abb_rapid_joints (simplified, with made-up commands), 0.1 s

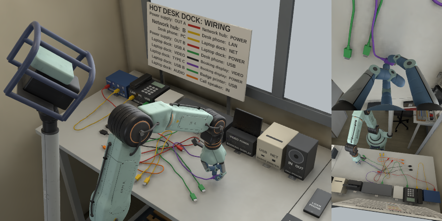R joints 11 4 104 2 57 23, 447 -80 43, 2 -2 -100, 82 -57 3, 21, tips 0 29 102, 11 5 147, -13 6 147. Torso joints 41. Base. Camera -501 -759 1179, 59 56 -58, 65 -76 -7
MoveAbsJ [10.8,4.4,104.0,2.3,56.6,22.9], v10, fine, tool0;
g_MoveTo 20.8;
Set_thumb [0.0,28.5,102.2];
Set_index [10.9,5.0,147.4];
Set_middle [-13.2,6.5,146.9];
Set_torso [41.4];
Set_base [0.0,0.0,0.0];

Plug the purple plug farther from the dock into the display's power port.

MoveAbsJ [10.7,2.0,107.0,2.2,55.9,24.5], v150, fine, tool0;
g_MoveTo 5.7;
Set_thumb [0.0,28.4,101.7];
Set_index [0.8,3.8,143.1];
Set_middle [-3.2,4.9,142.9];
Set_base [0.0,0.1,0.0];
